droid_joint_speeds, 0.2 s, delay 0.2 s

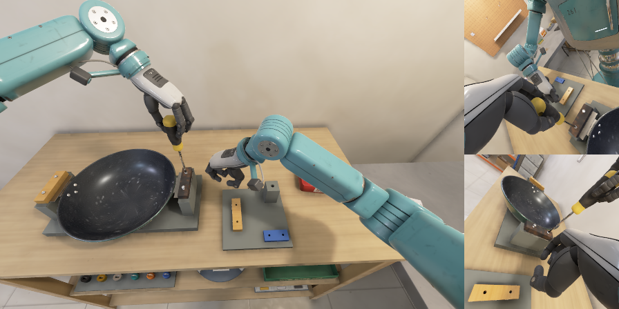R joints 54 20 -53 107 51 -78 4, 457 0 142, 0 0 -100, 49 87 0, 6, tips 17 32 106, 18 63 108, 6 43 75. L joints 101 31 -83 72 125 -85 -67, 510 117 294, 0 0 -100, 34 94 0, 22, tips 16 -26 124, 24 -64 126, 6 -63 125. Torso joints 319. Base. Head -3 46. Camera 145 -4 576, 70 -4 -72, -5 -100 0

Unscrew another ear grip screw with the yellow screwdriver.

[-0.06, -0.01, 0.00, -0.03, -0.03, 0.03, -0.04, 0.94, 0.000, 0.000, 0.000, 0.000, 0.000, 0.000, 0.000, 0.000, 0.000, 0.46, 0.35, -0.64, 0.97, -1.06, 1.02, 2.56, 0.92, -0.004, -0.007, -0.001, 0.000, 0.000, 0.000, 0.000, 0.000, 0.000, 0.020, 0.000, 0.000, 0.00, 0.00, 0.00]
